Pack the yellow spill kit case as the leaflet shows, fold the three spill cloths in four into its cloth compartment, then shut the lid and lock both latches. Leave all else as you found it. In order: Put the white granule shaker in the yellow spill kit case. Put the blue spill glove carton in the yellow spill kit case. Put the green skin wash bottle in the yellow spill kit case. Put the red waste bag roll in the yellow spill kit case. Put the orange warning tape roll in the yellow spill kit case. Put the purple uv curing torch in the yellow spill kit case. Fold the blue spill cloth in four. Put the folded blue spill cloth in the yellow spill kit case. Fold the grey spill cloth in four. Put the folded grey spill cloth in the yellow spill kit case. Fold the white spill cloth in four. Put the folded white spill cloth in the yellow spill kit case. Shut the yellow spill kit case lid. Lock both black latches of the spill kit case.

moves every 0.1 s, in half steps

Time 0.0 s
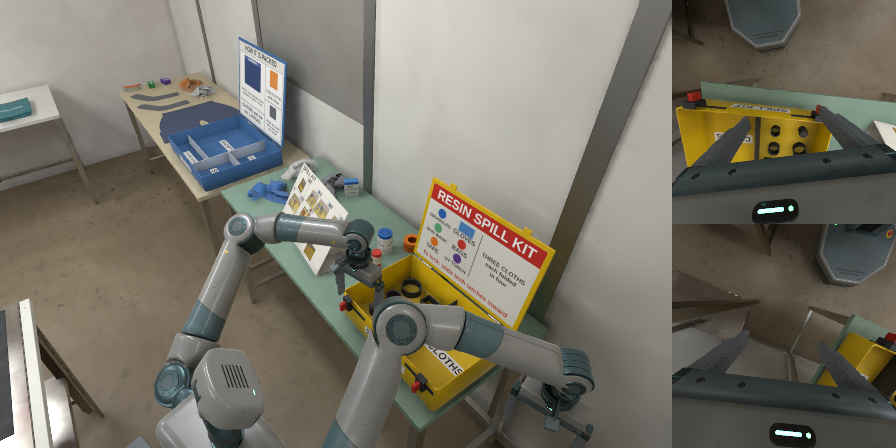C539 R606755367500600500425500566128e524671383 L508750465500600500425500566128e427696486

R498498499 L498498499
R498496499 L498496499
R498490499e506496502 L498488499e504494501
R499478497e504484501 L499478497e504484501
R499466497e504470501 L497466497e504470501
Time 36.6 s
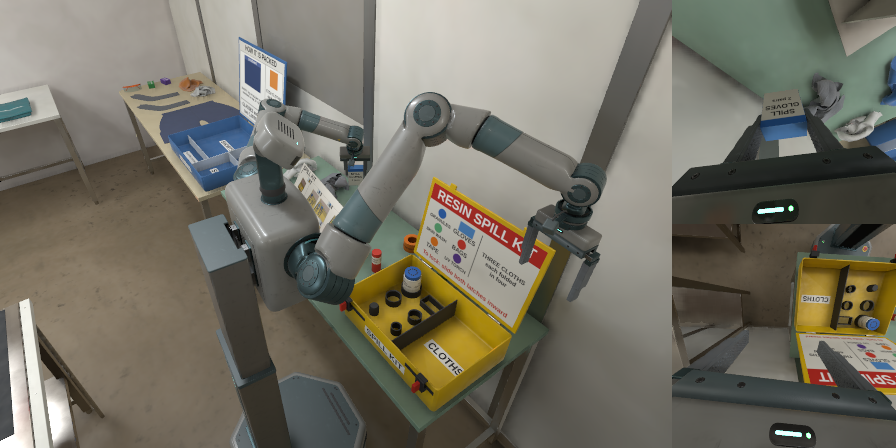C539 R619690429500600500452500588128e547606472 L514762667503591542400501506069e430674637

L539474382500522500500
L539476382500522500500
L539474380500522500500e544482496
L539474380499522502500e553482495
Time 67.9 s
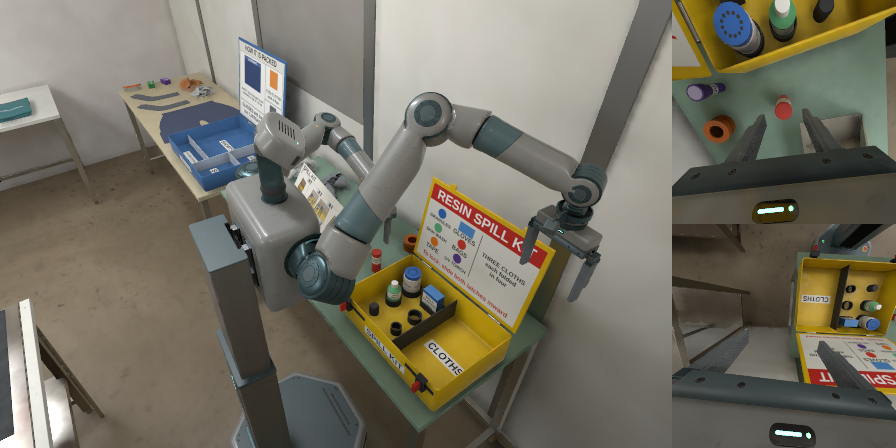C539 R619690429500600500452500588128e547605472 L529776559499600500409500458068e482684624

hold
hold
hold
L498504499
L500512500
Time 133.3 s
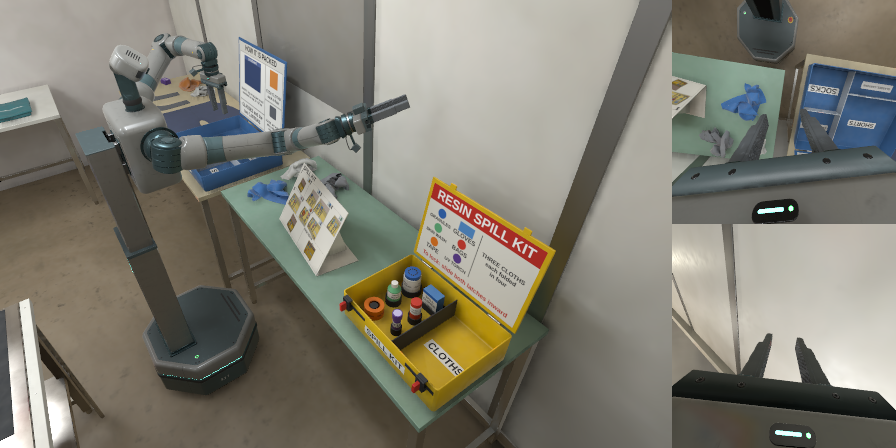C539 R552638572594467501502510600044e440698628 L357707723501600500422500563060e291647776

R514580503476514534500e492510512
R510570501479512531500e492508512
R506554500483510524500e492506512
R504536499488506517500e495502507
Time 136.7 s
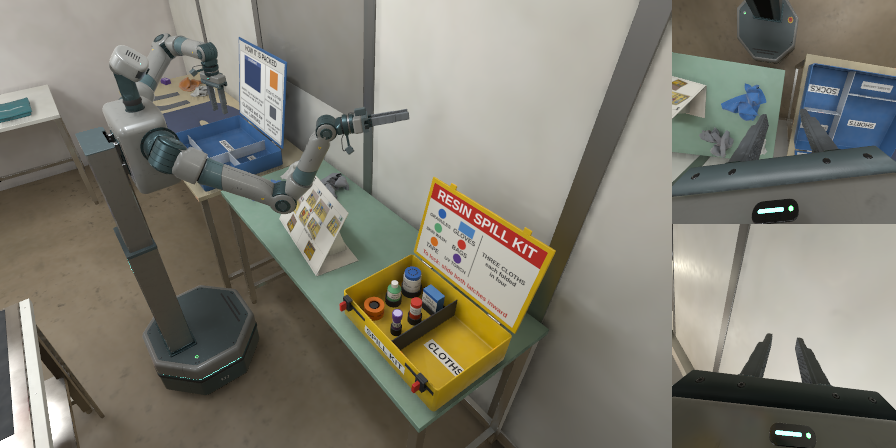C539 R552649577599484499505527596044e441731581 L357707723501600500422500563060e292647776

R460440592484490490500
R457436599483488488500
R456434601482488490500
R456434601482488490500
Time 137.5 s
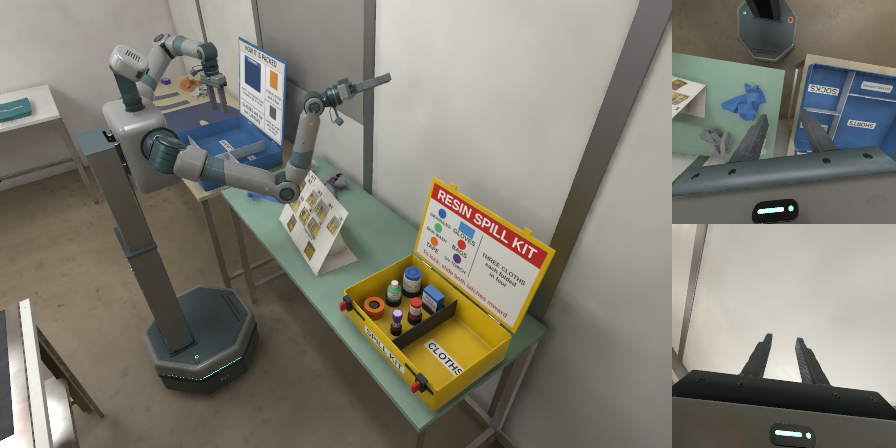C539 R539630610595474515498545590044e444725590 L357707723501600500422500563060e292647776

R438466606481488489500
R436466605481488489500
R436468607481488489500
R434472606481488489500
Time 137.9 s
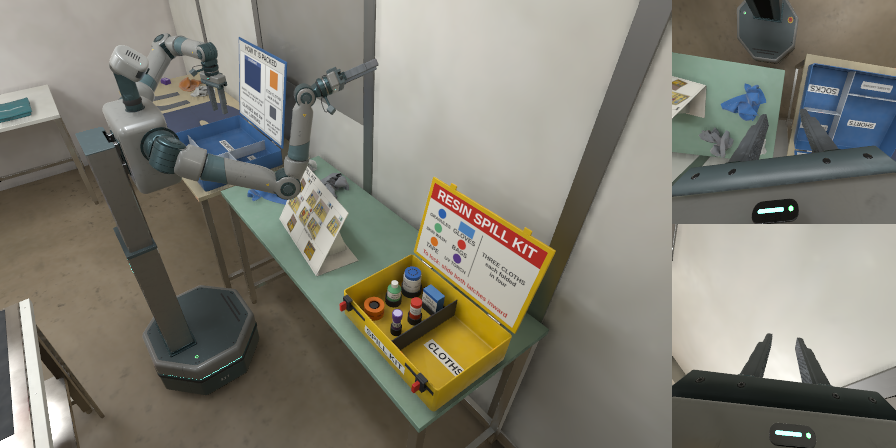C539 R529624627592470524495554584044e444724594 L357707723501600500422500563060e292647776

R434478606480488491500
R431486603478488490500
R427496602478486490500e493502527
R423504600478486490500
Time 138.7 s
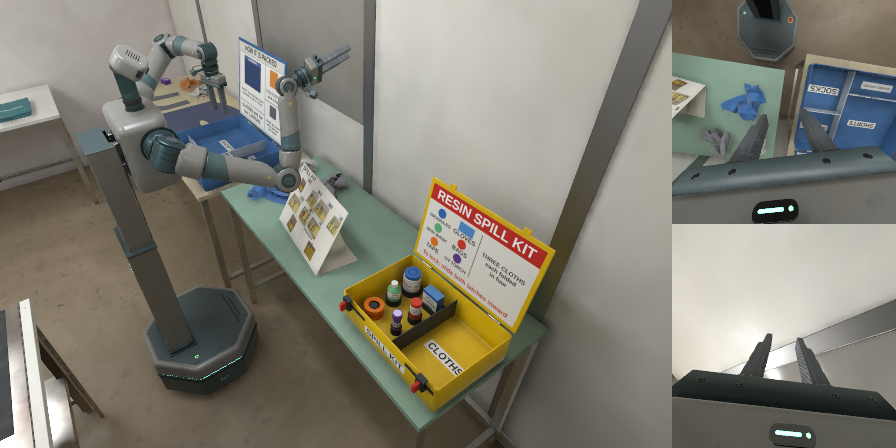C539 R506624662584469544492574567044e442723603 L357707723501600500422500563060e292647776

R421536589476488490500
R421546583474488491500
R422550579474488491500
R426546574475488491500
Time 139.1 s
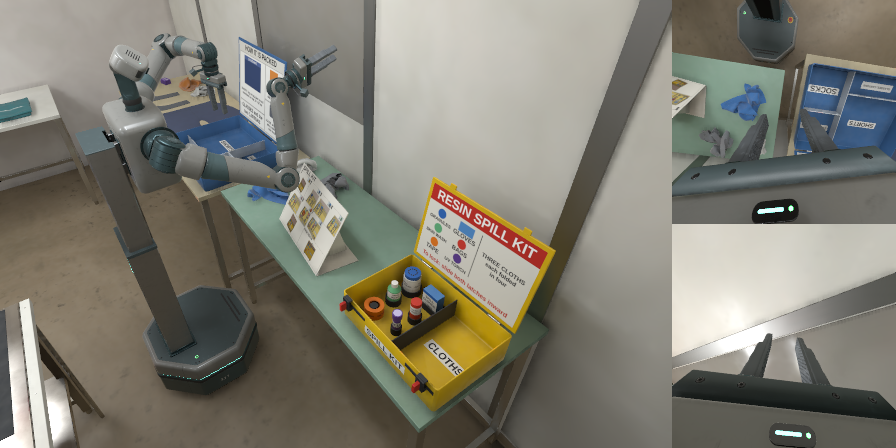C539 R493630676580472553492583555044e440726605 L357707723501600500422500563060e292647776

R435542564479490493500
R449532548485492495500
R465520532491494497500
R480510514494496498500
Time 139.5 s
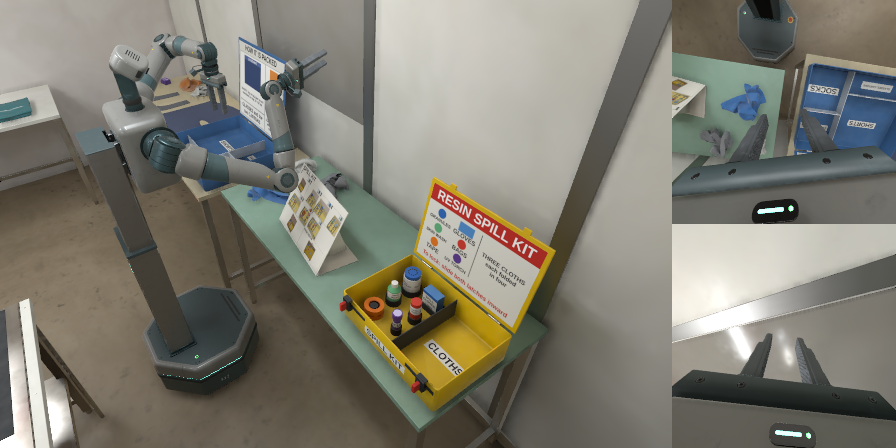C539 R484637686576474560493588547044e439728606 L357707723501600500422500563060e292647776

hold
R496500499
hold
hold
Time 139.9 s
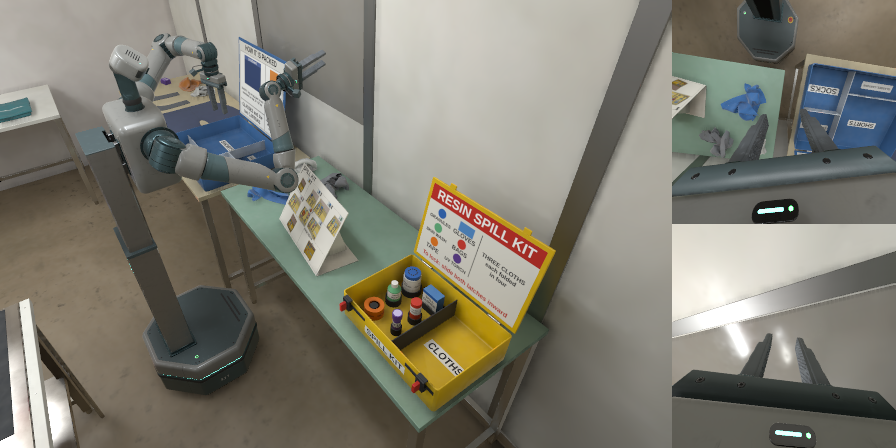C539 R483637687575475561493589545044e439728606 L357707723501600500422500563060e292647776

hold
hold
R499498496
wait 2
R499496496e508492490
Re524474462
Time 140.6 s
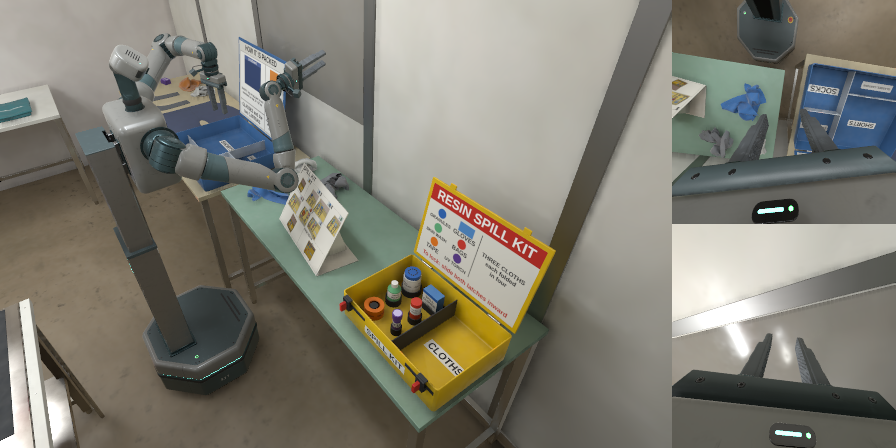C539 R483637687575475561493589545044e439728606 L357707723501600500422500563060e292647776

Re537454435
Re545436418
Re543432413
Re540424416
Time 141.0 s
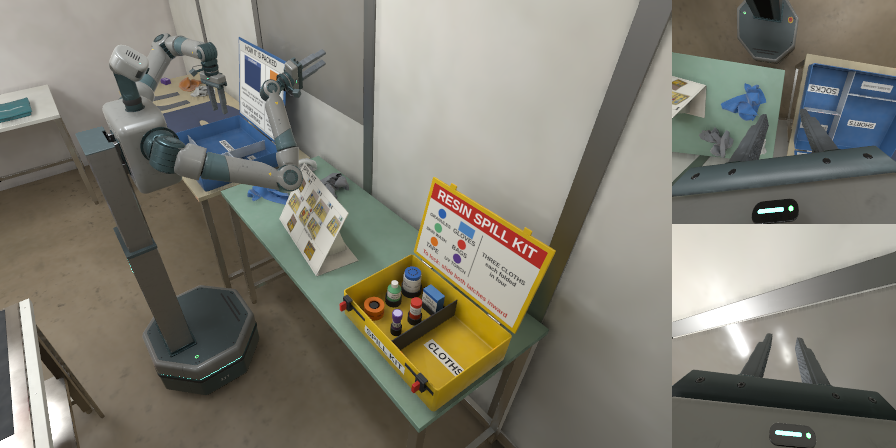C539 R483637687576475560493589545044e445719594 L357707723501600500422500563060e291647776

Re536418421
Re531416424
Re525414433
Re521412440
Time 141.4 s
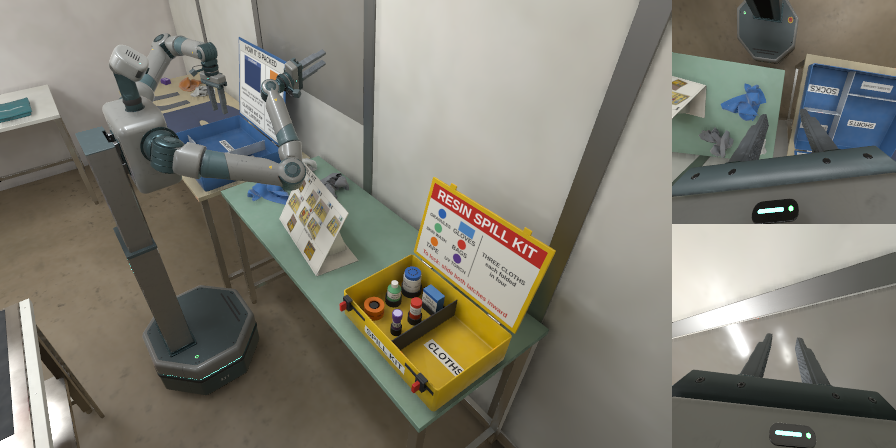C539 R483637687576475560493589546044e451706582 L357707723501600500422500563060e291647776

Re516410440
Re513410445
Re508410452
Re505414461
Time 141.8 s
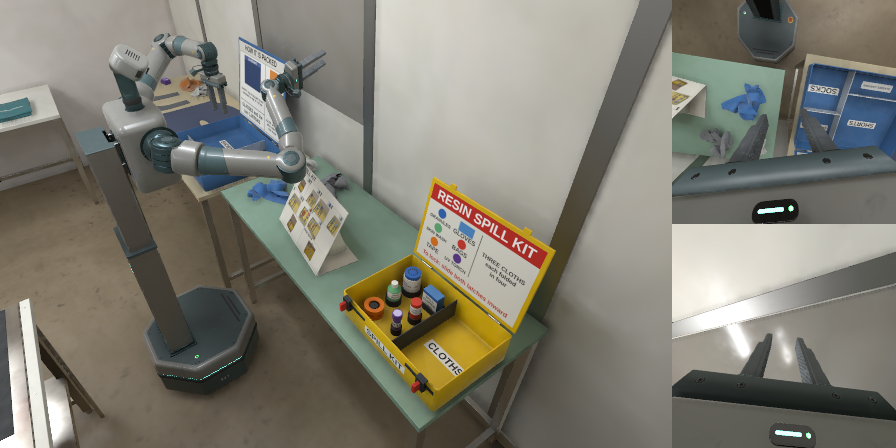C539 R483637687575474560493589546044e453691573 L357707723501600500422500563060e292647776

Re501414466
Re498412470
Re495410473
Re492412474
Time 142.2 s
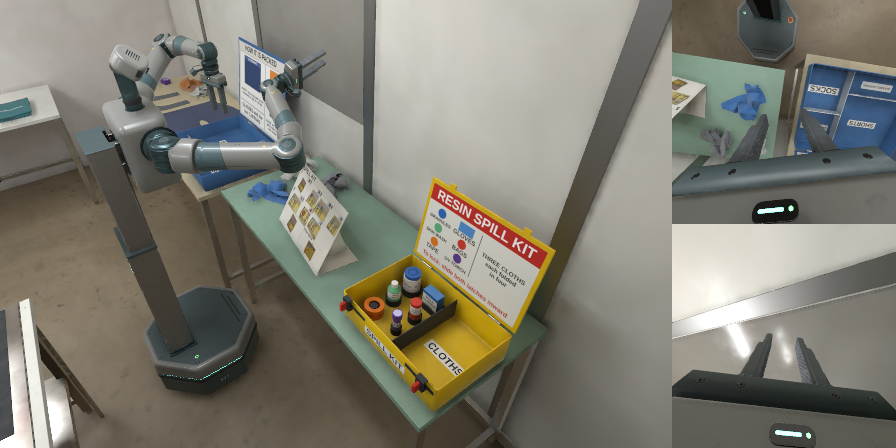C539 R483637687575475560493589546044e453677567 L357706723501600500422500563060e292647777

Re489412477
R498498499e487412483
Re484414490
Re482414492
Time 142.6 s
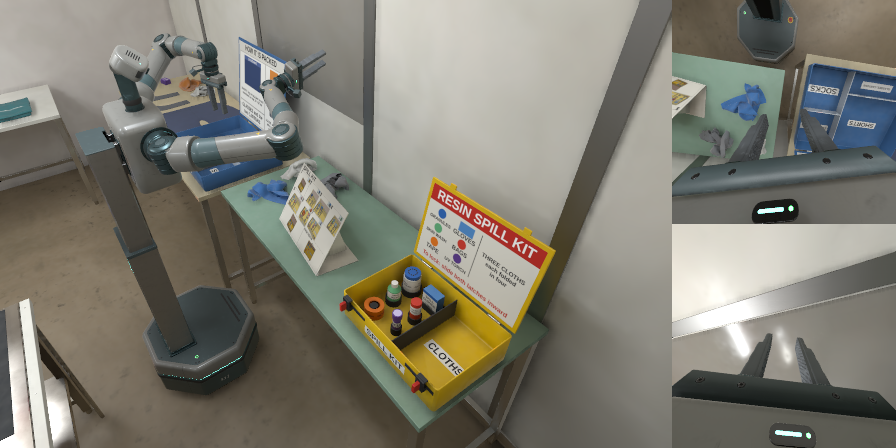C539 R483637687575474561493589546044e451663563 L357707723501600500422500563060e292647776

Re479412495
Re477414498
Re476418502
hold
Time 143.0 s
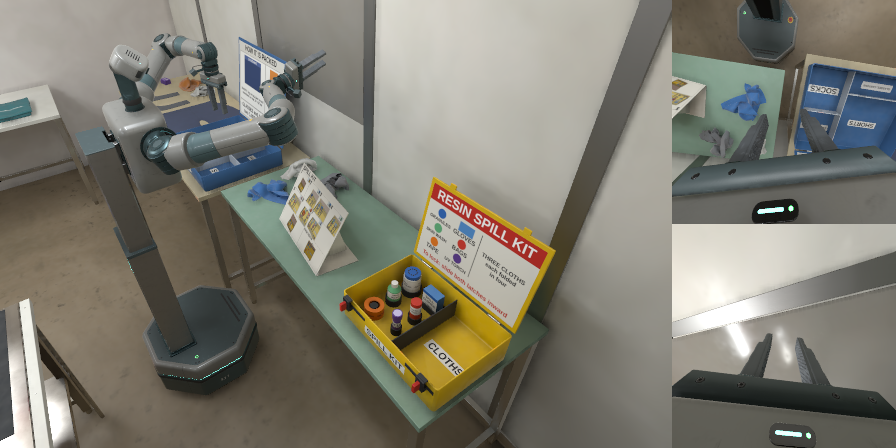C539 R483637687575474561493589546044e448649562 L357707723501600500422500563060e292647776

Re488466504
hold
R499498497
hold
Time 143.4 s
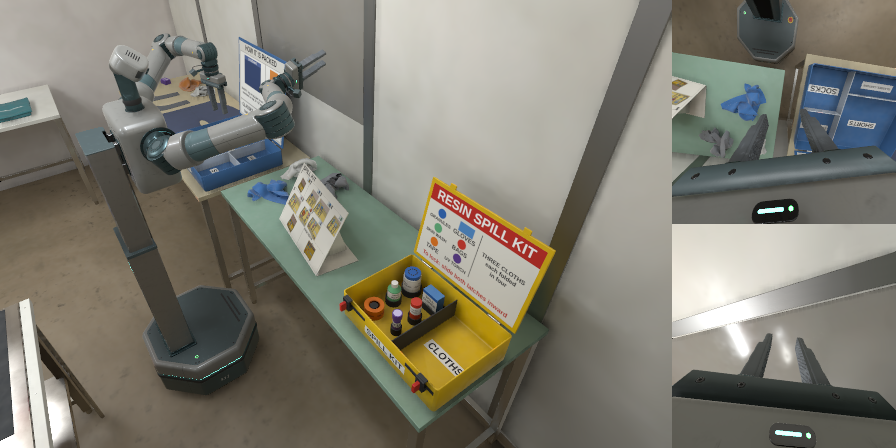C539 R483637687575475561493589545044e446644562 L357707723501600500422500563060e292647776

hold
R490500503498496499500
R483504513497492501500
R467512527493484502500
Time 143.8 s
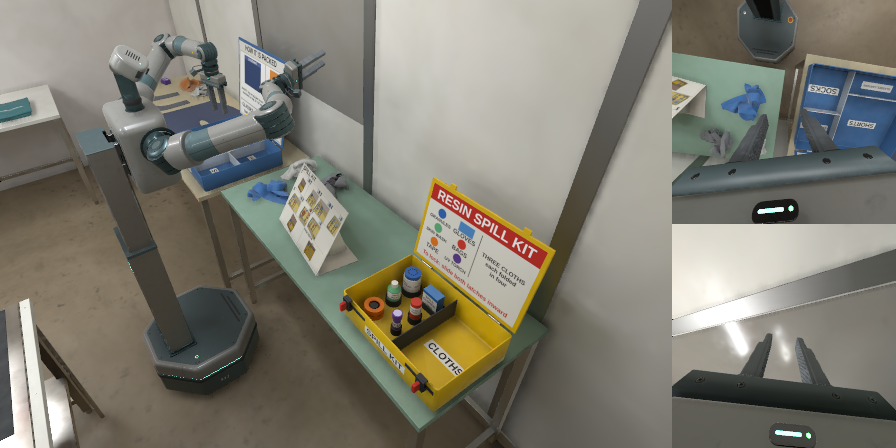C539 R482638688574476563492589544044e446644562 L357707723501600500422500563060e292647776

R454520541491474501500
R438526557487466502500e503504499
R427530566485458501500
R419532569482454502500e499496504
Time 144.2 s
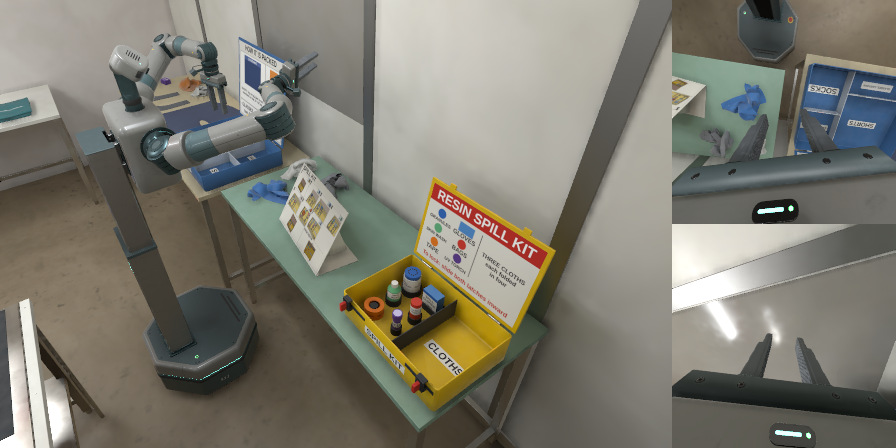C539 R472642697561481577483592535044e446645562 L357707723501600500422500563060e292647776

R415536568482454502500e501498504
R410536558482454502500e499498502
R405538548484454503500e503506499
R400540537484452503500e501506496
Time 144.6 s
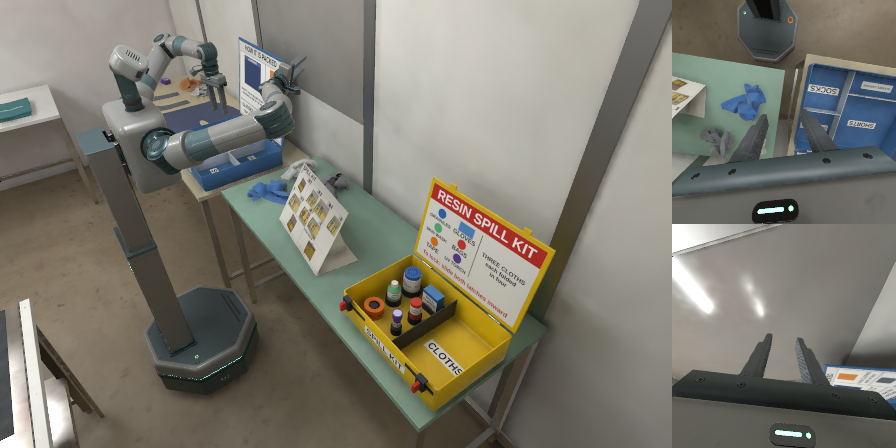C539 R458649707539490592475594521044e446644562 L357707723501600500422500563060e292647776

R398540532482452502500e501504498
R397540530482452502500e501502503
R395540527482454502500
R393540516482454502500
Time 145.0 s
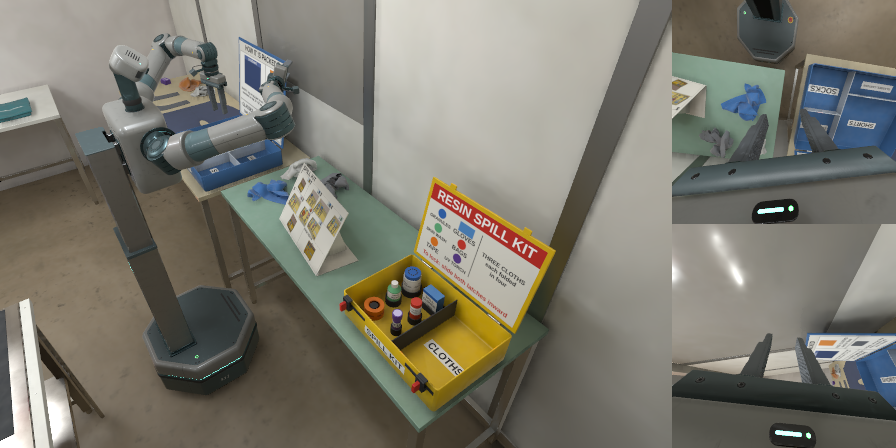C539 R441655712514500599470595504044e446644562 L357707723501600500422500563060e292647776

R393540503482454502500
R391538490482454504500
R391538484483454505500
R392538482484454503500
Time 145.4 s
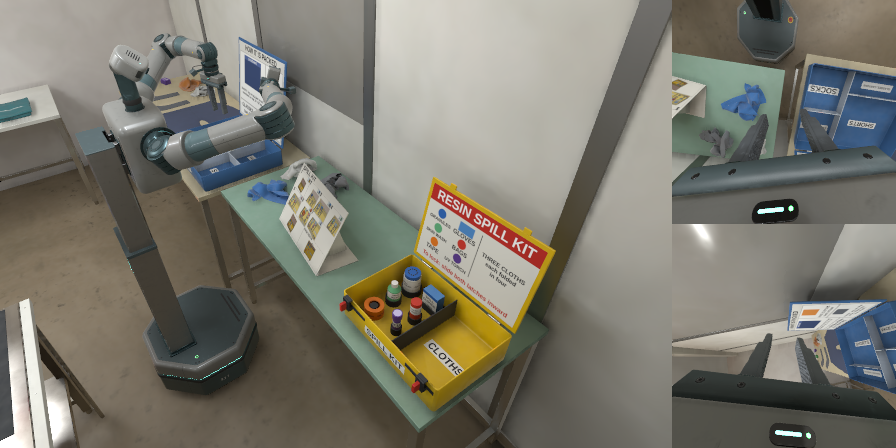C539 R424662711488510599469594487044e446644561 L357707723501600500422500563060e292647776

R393540480484452503500
R396536470482452502500
R401534457482452502500
R404530446482454502500
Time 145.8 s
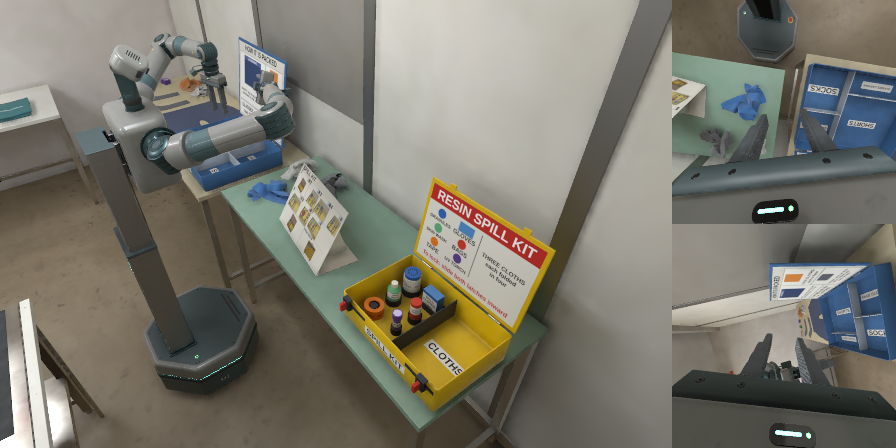C539 R407669706462519591474592470044e446645562 L357707723501600500422500563060e292647776

R406530440484454503500
R412526442484458503500
R423524448486462504500
R442518461489470502500
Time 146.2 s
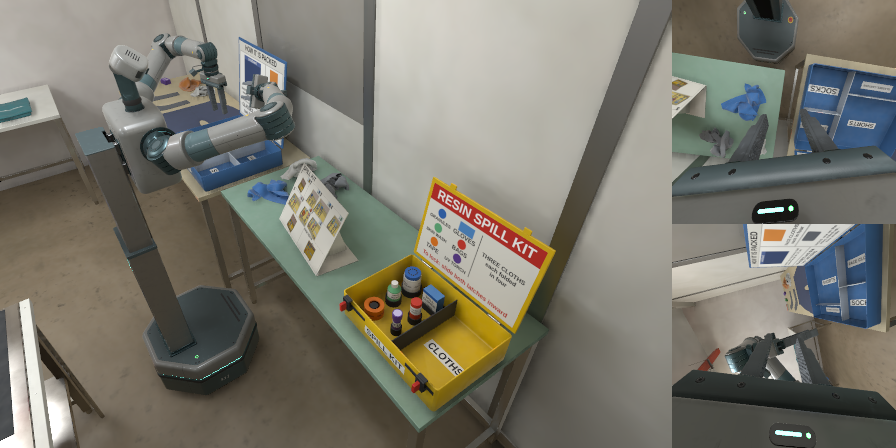C539 R394673697442525578480588457044e446645561 L357707723501600500422500563060e292647776

R459512473493478502500
R477506486
hold
hold
hold
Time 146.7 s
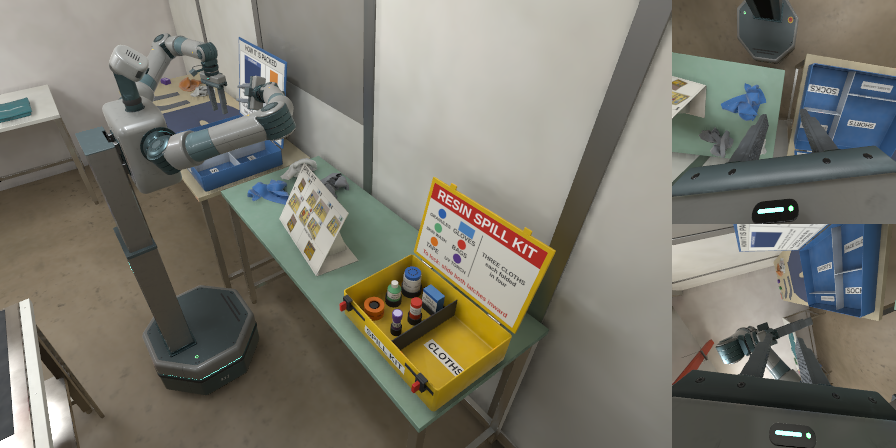C539 R390675695437527573483587454044e447646563 L357707723501600500422500563060e292647776

hold
R495500496501498498500
R490502492502494494500
R481508487502488488500
R475512481504482482500
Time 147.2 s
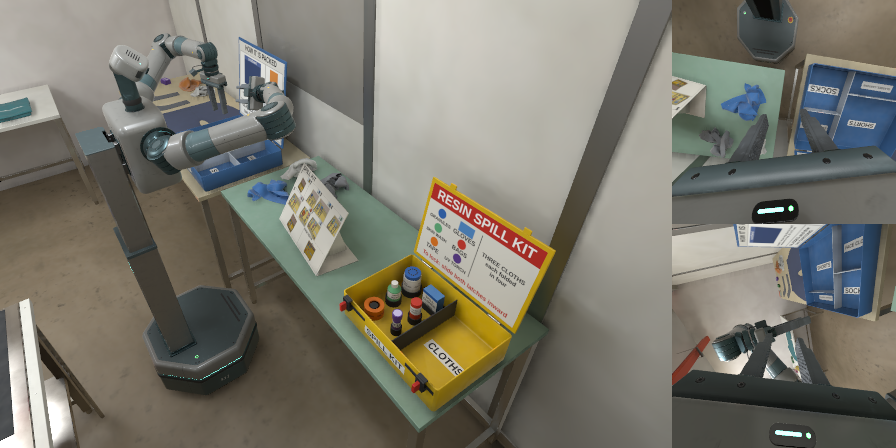C539 R389675694435528570488588454044e447645563 L357707723501600500422500563060e292647776

R467516474506474477500
R464520470509470474500
R461522467510468470500
R459524467510466470500
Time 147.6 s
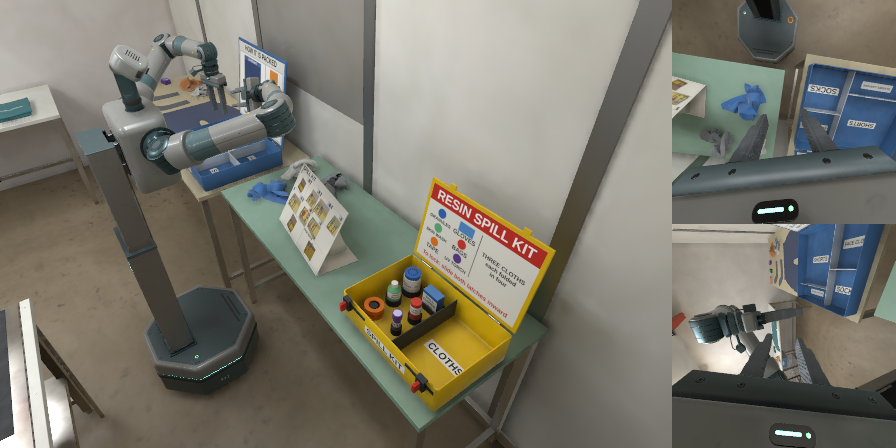C539 R383679689429535561509590458044e447645565 L357707723501600500422500563060e292647776

R459524465509466469500
R459524465509466469500
R464526464509466467500
R468528464509466467500
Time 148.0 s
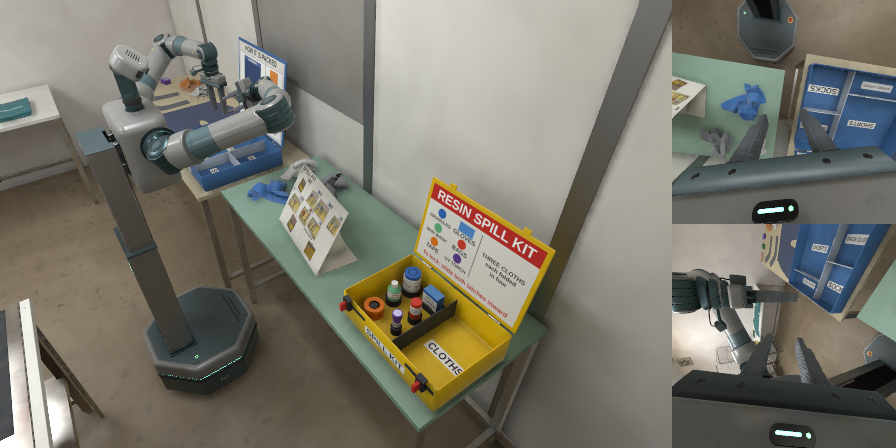C539 R377683684426546549533589467044e446642568 L357707723501600500422500563060e292647776

R478530465509466469500
R486532466509466469500
R493532466509466469500
R495532465507466468500
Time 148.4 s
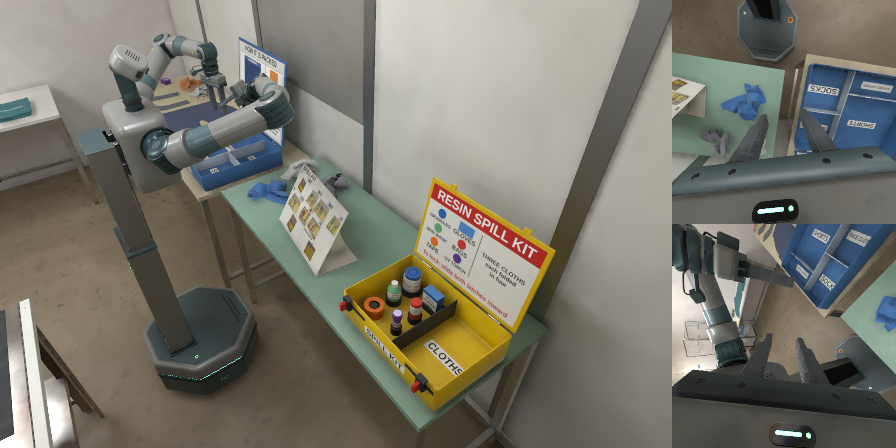C539 R375689679426557537553582480044e446640571 L357707723501600500422500563060e292647776

R495532465507466468500
R495532465507466468500
R495534465507466468500
R497534465507466468500
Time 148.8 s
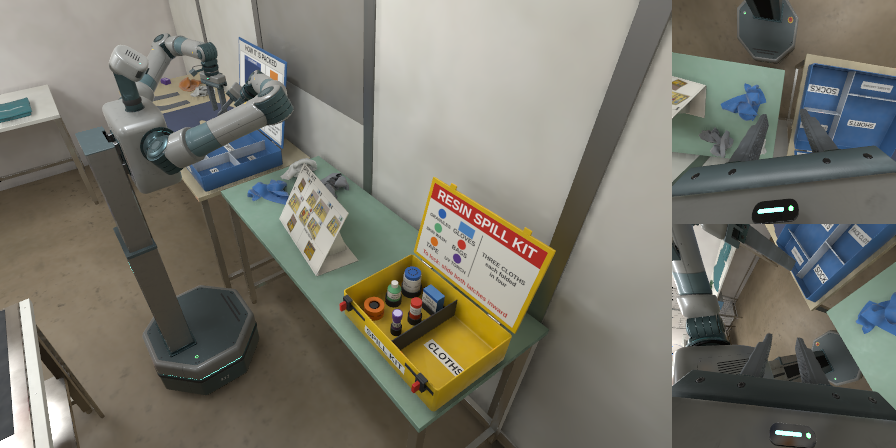C539 R374694673432568526570572495044e445638574 L357707723501600500422500563060e292647776

R507532468505468468500
R518530472505468468500e488474521
R526528475505468468500
R529526476503466467500
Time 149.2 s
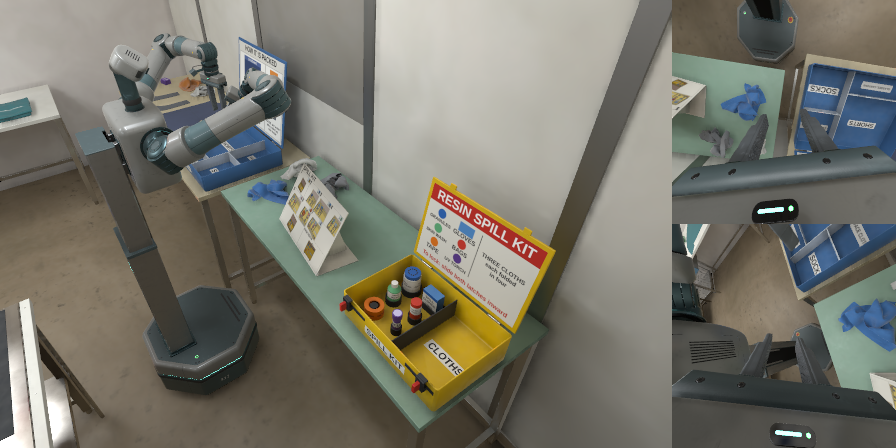C539 R377699669441579516581558511044e443634577 L357707723501600500422500563060e292647776

R529526476504466465500
R531526477504468465500
R531526477505468466500
R531524477503468467500
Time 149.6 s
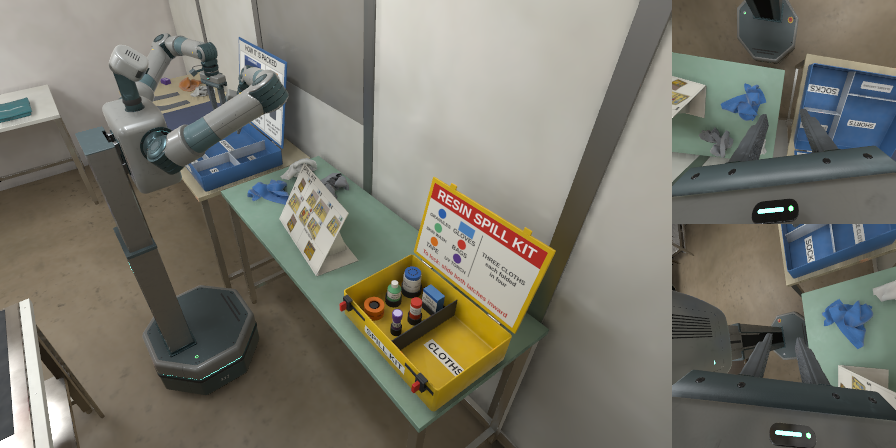C539 R383704665455589509587541528044e441630580 L357707723501600500422500563060e292647776

R537518479503468467500
R543512485502468465500
R550508490500470464500
R553506493500470464500e479468524
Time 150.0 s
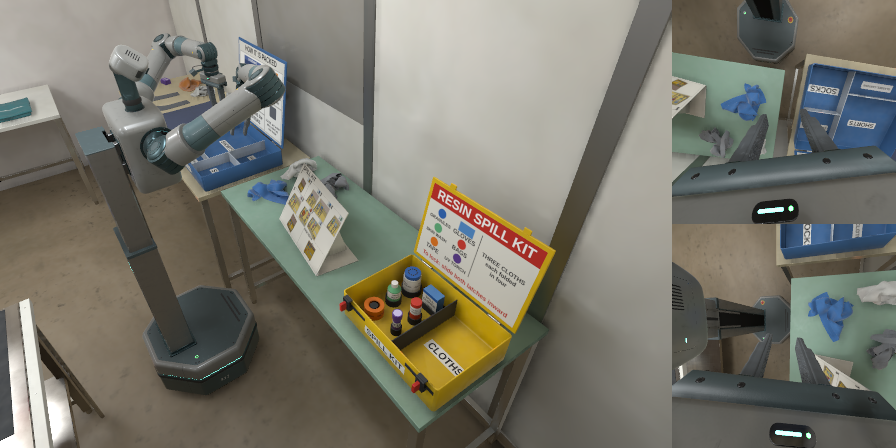C539 R390706663472596503586524544044e438626583 L357707723501600500422500563060e292647776

R553504493500470464500
R553502495500470464500
R549502494501474466500
R544500494500476470500
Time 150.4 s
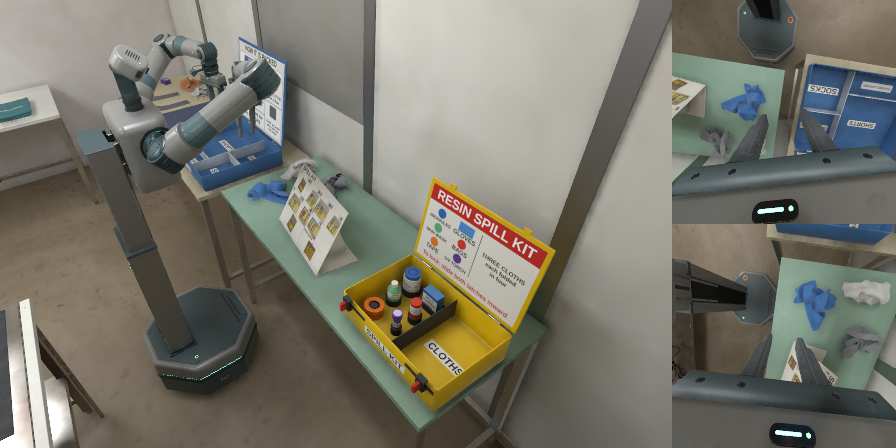C539 R399707663491600500581507558044e435621585 L357707723501600500422500563060e292647776

R534500495500482477500
R523500495499488485500
R511500498501494492500
hold
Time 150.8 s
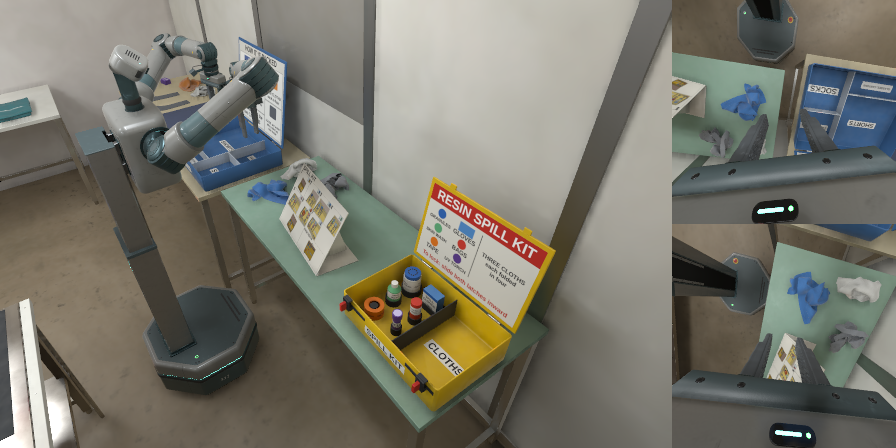C539 R403707663500600499577501563044e434619586 L357707723501600500422500563060e292647776

hold
hold
R496506501500500500488 L501500498500500500496
R494518504 L503504503
R489542513 L510510508500500500496
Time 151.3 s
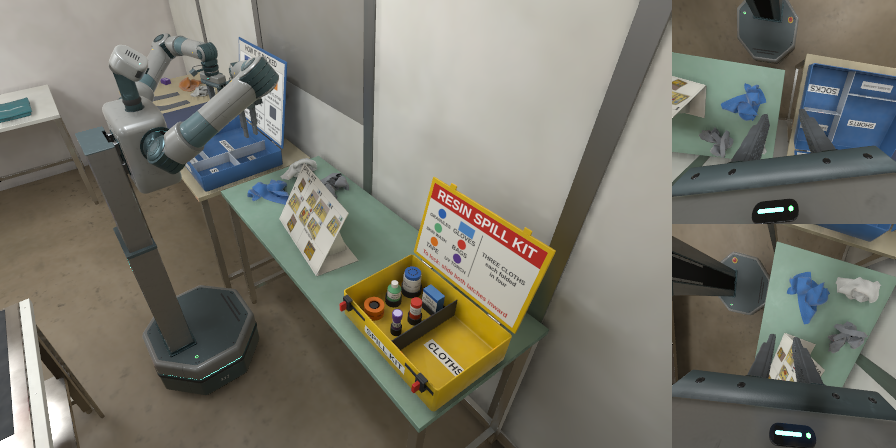C539 R402708663500600499577501564032e434619587 L357707723501600500422500563056e292648777

R486564521500502500500 L514514513500500500496
R479586529e509530565 L521520520500500500496
R477600535503504499500e508536575 L524524523500498500496
R475610536e507542583 L525526526500498500496
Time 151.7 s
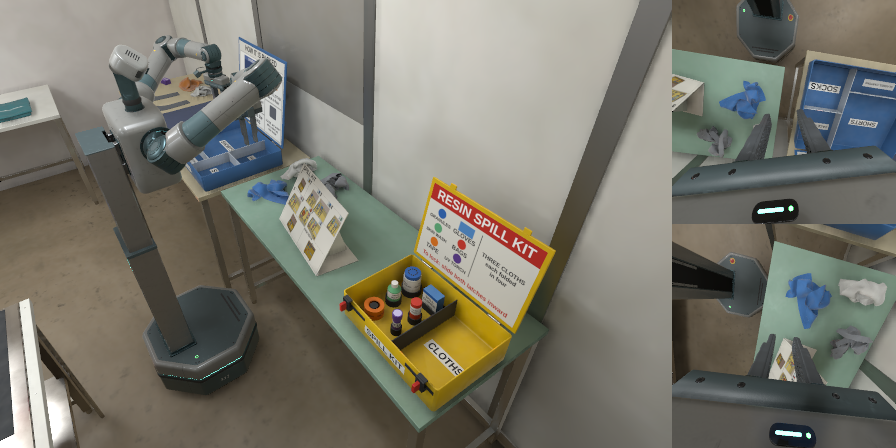C539 R400721668500600499578501563032e435624596 L361710727500600500422500563048e293650777

R474612538e508552587 L526526524500500500496
R475614536502502501500e506556587 L526526522500500500496
R477614535e504564586 L526530522500500500496
R478614533502504501500e506570580 L526536522500498500496
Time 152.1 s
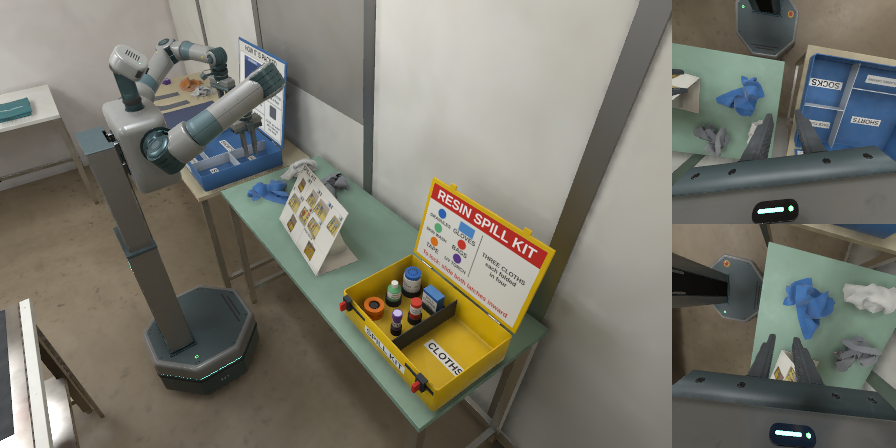C539 R396740674500600500579500562032e436632611 L365715731500600500422500563040e295653778

R479616531e504576580 L526544522502500501496
R482616528 L525552519502500501496
R483618526 L526560517500500500496
R486618523 L524566515501500498500
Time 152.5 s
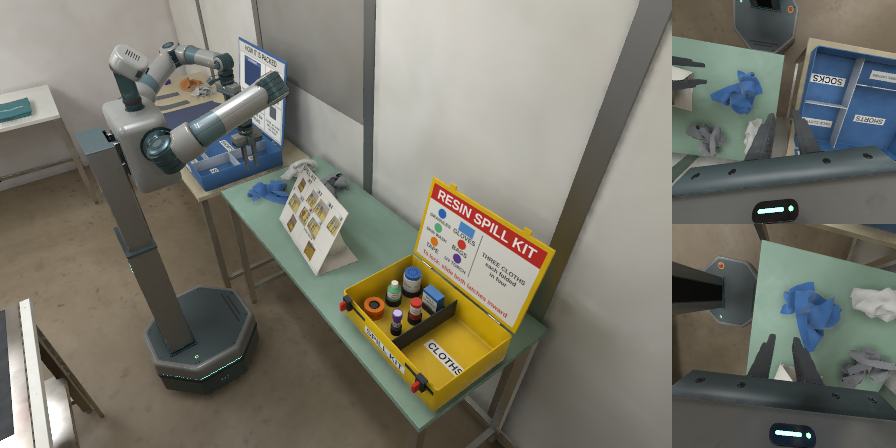C539 R393759679500600500580500561032e436644624 L369723735499600500422500562032e297658779

R486618521e495588562 L525570513
R486618521 L525572513
R487616519 L525570513e521534501
R487608519 L521566512
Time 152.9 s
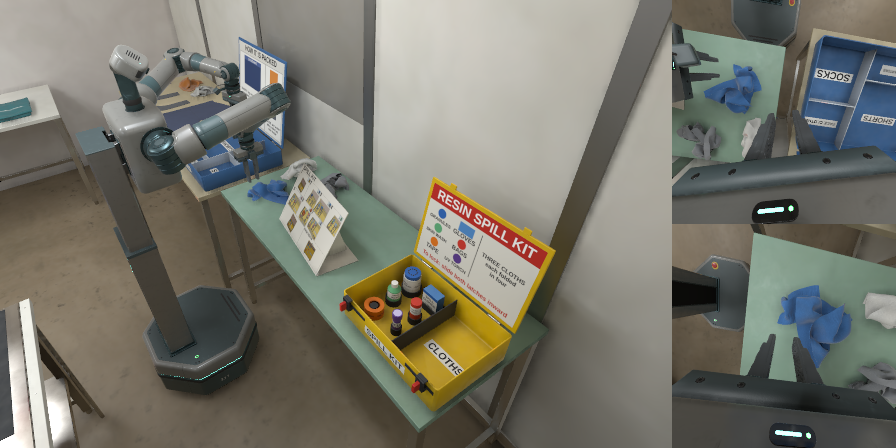C539 R391779683500600500580500561032e435659634 L374735738500600500422500562032e300665779

R490594516e498594529 L519558511
R492572512e504584514 L514542507
R495548507e508568501 L509528503
R497524501e504540499
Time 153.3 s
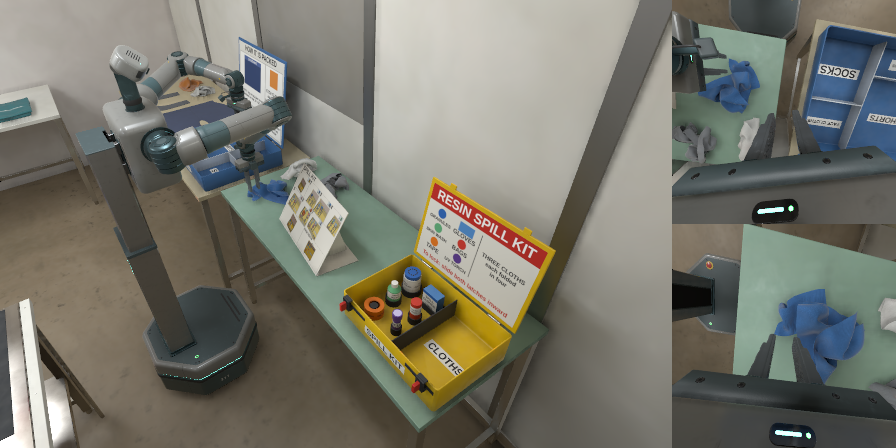C539 R389793686500600500579500561032e435673637 L376744740500600500422500563032e302668779

R499510497501500498500e503522499 L501504498
R499502497
hold
hold
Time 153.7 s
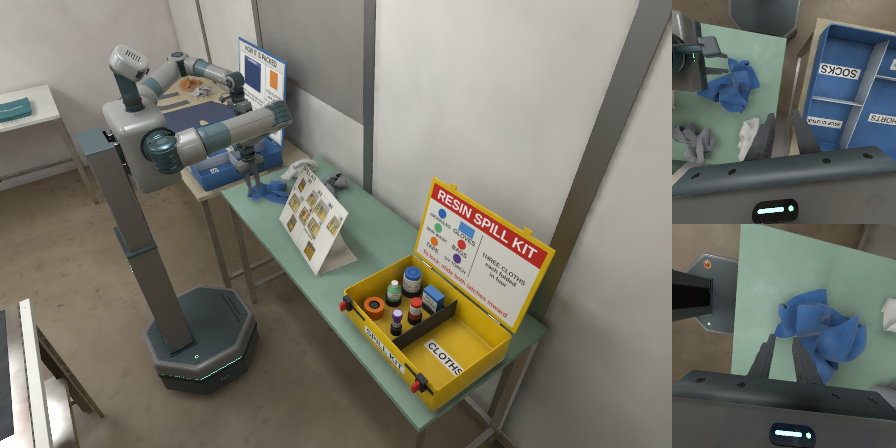C539 R389794686500600500579500561032e435675637 L377745740500600500422500562032e302669779

hold
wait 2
R501498496 L502496494
hold
hold
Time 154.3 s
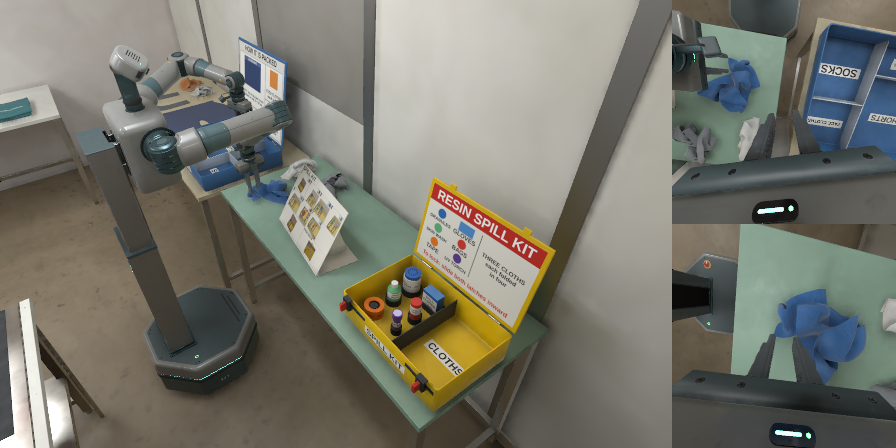C539 R390794686501600500579500561032e436675637 L377744740500600500422500562032e302669779

hold
hold
R499504497
R497512497
R497526497
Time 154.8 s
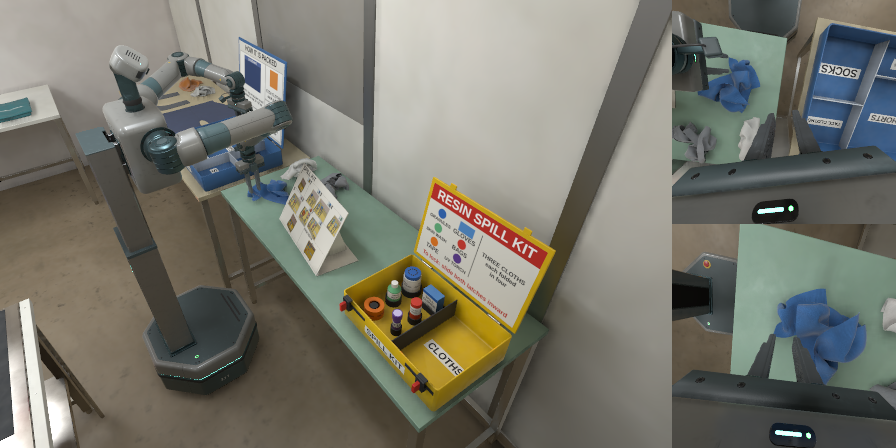C539 R390795686501600500579500561032e436676637 L377744740500600500422500562032e302669779

R495538496 L499498497
R495548496e503558497 Le504502499
R495550496e505570491
R495544496e506566487
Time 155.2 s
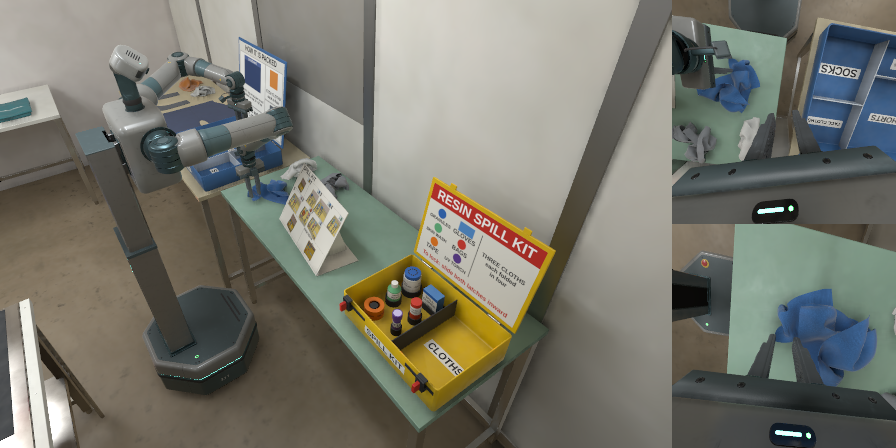C539 R389802686500600500579500561032e436683637 L377744740500600500422500562032e302669779

R497534497e503548492
R498526499502500501500e498530499
R500520500e497518501
R499516497e497516501
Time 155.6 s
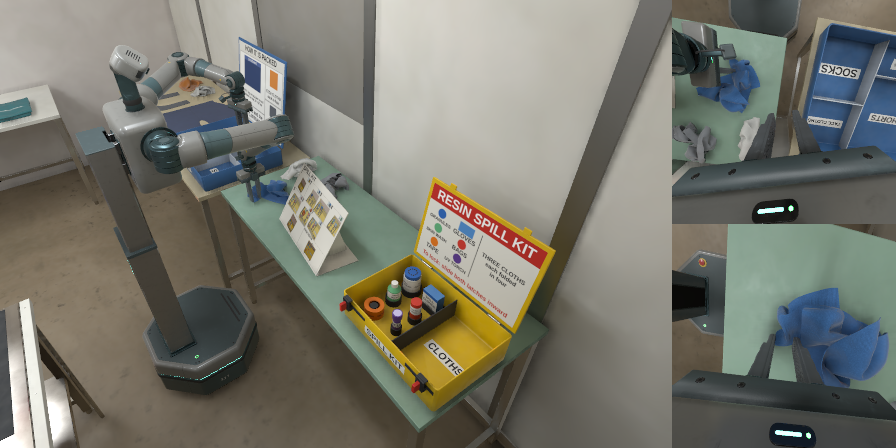C539 R389808686500600500579500561032e436689637 L377744740500600500422500562032e302669779

R499510497
hold
hold
hold
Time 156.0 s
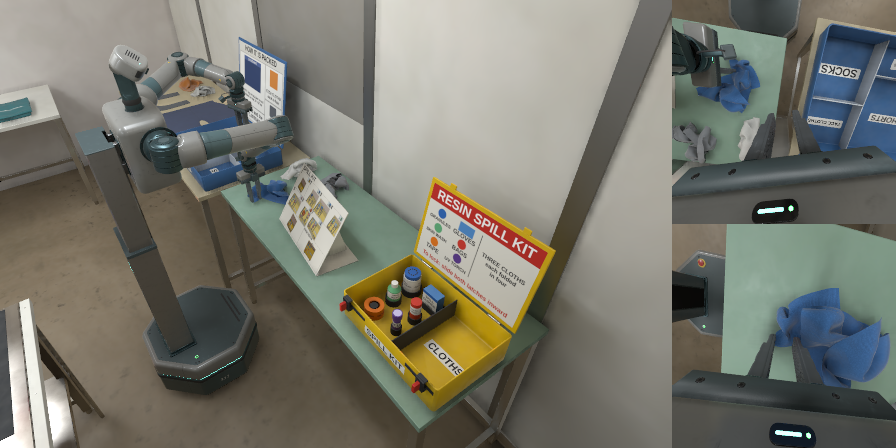C539 R389808686500600501579499561032e436690636 L377744740500600500422500562032e302669779

R499508496500500500492
hold
hold
hold
